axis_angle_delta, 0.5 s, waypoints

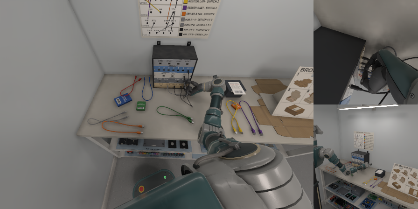R 576 -419 77, 76 64 10, 3 12 -99, 0, tips 18 35 106, 19 54 109, 7 45 62, -10 43 56, -22 42 51. Base. Camera 120 -32 634, 53 -21 -82, -37 -93 0

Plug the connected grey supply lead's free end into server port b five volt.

position: 0.6 -0.3 0.0; rotation: 0.40 0.92 0.00 1.1; thumb: 0.0 0.6 -0.3; index: 0.1 -0.6 -0.3; middle: 0.0 0.0 0.0; ring: 0.0 0.0 0.0; little: 0.0 0.0 0.0
base: 0.0 0.0 0.0
